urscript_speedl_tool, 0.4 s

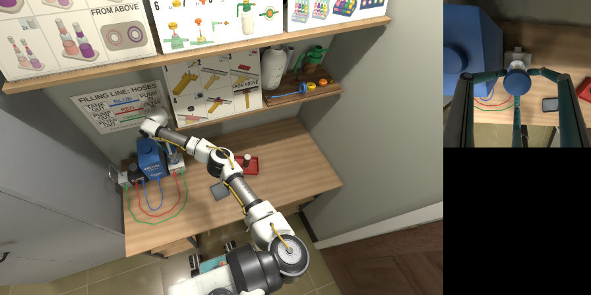R -292 976 598, 0 100 0, 99 0 -15, 52, tips 0 -31 199, 28 16 199, -29 16 199. Camera 2018, 0 84 54, 100 0 0

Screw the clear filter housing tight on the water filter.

speedl(in_tool([0.001, 0.000, -0.002, 0.00, 0.02, -1.09]), a=5)
rq_move(171)
set_thumb([0.000, -0.013, 0.001])
set_index([0.010, 0.005, -0.001])
set_middle([-0.011, 0.006, -0.001])
